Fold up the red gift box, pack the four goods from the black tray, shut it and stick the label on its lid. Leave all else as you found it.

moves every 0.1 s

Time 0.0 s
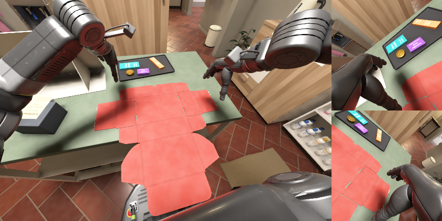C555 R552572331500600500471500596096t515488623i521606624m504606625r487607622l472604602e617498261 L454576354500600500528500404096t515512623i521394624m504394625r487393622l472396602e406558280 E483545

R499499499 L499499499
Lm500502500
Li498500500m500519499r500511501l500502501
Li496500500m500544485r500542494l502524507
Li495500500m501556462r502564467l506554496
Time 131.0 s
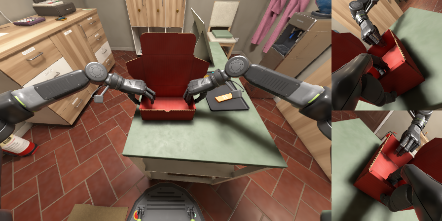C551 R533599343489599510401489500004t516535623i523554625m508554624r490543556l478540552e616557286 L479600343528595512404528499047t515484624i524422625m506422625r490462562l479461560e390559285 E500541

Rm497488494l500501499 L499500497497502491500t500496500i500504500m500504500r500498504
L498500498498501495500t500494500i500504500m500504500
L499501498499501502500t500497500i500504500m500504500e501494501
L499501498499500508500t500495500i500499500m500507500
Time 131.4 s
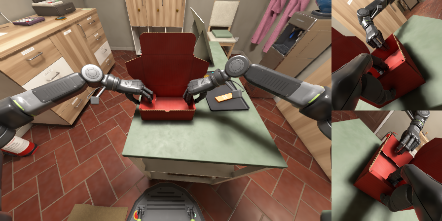C551 R533599342488599509401488500004t515536623i523554625m507554624r489543556l478541551e616557286 L478599342537592510407537500035t515478624i524428625m506428625r490460565l479461560e388562282 E500541

L499501499499500512500t500502500m500510500
L499501499499500512500t500492498i499504499m500503499r499500500l500500499
L499501499499501512500t501482495i499511498m500506497r500500497l500500497
L498501499500501512500t502473491i498515497m500508495l501500497
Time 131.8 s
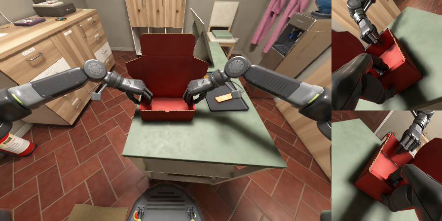C551 R533600343488599509401488500004t515536623i523554625m507554624r489543556l478541551e616557286 L477599343522597509403522499024t516470623i523431624m506432625r490460564l479461559e390556285 E500541

L499501499500500511500t502480493r500500497
L499500499500500509500t502480493i499510498m499509497r500500497l501499497
L500500499499500506500
Lt502483494i500508498m499507499r500499497
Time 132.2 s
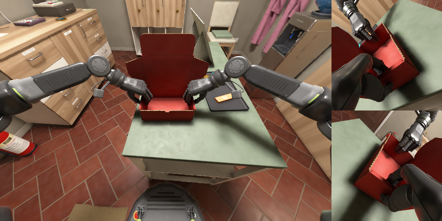C551 R533600343488599509401488500004t515536623i523554625m507554624r489543556l478541551e616557286 L476599342510599509400510500009t516463621i522439624m506439622r490459560l479460555e392552287 E500541

Lt502482493i500509497m500508498r500499497l500500498
Lt502481493i499510498m500509498l500500498
L500503499500500498500r500499497l500500498
L500505499500500497500t502481492i499508498m500508498l500499498
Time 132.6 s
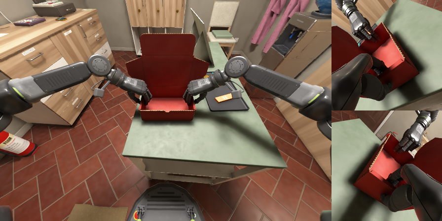C551 R533600343488599509401488500004t515536623i523554625m507554624r489543556l478541551e616557286 L475599342509599508400509500005t516461622i523442623m506441623r490458558l479460553e392552287 E500541

L500507499t502480491i499509497
L500509499m500508497r499499499
L500510499l500499499
L500512499
